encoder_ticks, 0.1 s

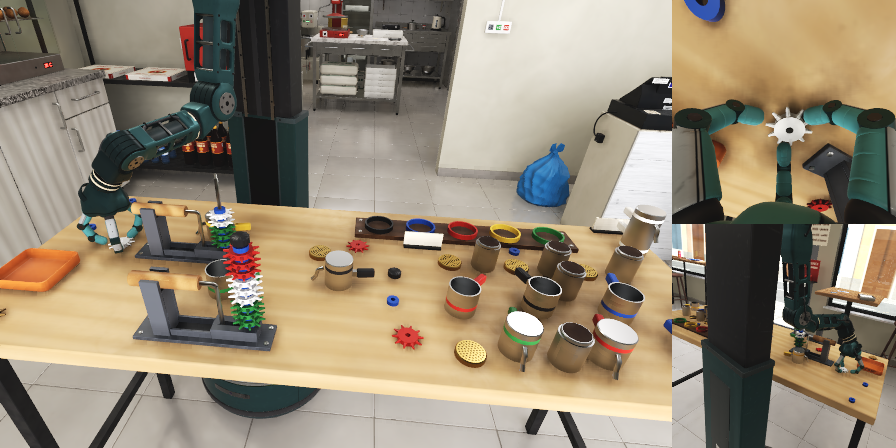R joints 10 3 83 -37 -69 -111, 411 -124 2, 0 0 -100, -32 95 0, 49, tips 0 -33 138, 29 17 138, -28 16 138. Torso joints 839. Base. Camera 967 594 521, -82 -27 -51, -33 94 3
2167,2086,2993,1628,1266,788,49,0,-33,138,29,17,138,-28,16,138,839,0,0,2048

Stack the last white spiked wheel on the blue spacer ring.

2167,2087,2983,1625,1274,794,49,0,-33,138,28,17,138,-28,17,138,839,0,0,2048
